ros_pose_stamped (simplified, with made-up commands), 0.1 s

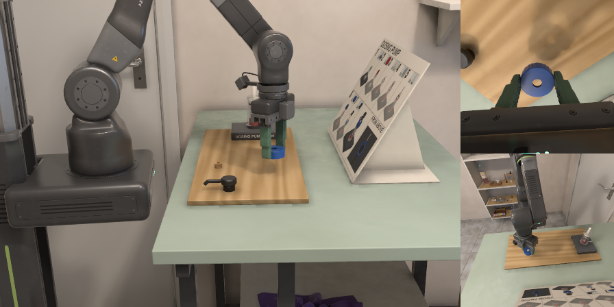R 451 -44 73, 0 0 -100, 64 77 0, 49. Camera 279 -1280 475, 6 95 -31, 100 -7 -3
pose: {position: {x: 0.4505, y: -0.0436, z: 0.0729}, orientation: {x: -0.342, y: -0.940, z: 0.002, w: 0.000}}
gripper: {position: 0.0489}

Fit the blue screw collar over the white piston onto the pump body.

pose: {position: {x: 0.4503, y: -0.0245, z: 0.1204}, orientation: {x: -0.246, y: -0.969, z: 0.002, w: 0.000}}
gripper: {position: 0.0445}
